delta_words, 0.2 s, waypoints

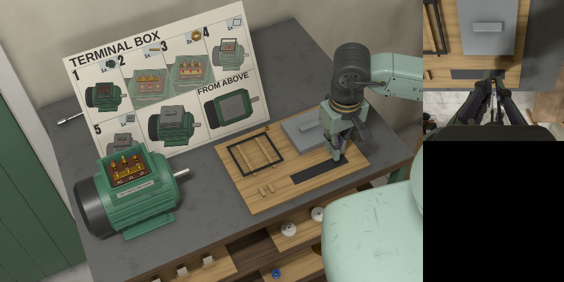R 203 931 698, 0 100 0, 92 0 39, 7. Base. Camera 1855, -6 78 62, 100 8 0

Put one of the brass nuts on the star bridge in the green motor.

R left 29 up 23 near 6 ccw 1 close 1 B500500500
